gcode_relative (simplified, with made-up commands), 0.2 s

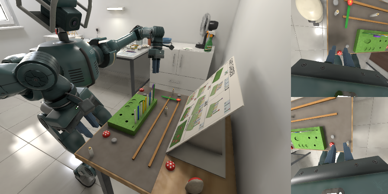R 400 -258 132, 12 26 -96, 15 -96 -25, 24. L 396 260 131, 11 -26 -96, -13 -96 24, 24. Base. Camera 671 -448 432, -37 76 -54, 90 44 0

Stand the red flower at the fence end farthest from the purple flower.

T1 G91 G1 X-0.4 Y-1.7 Z0.6 A0.2 B0.2 C0.4 S24.0
T2 G91 G1 X1.3 Y0.3 Z-1.0
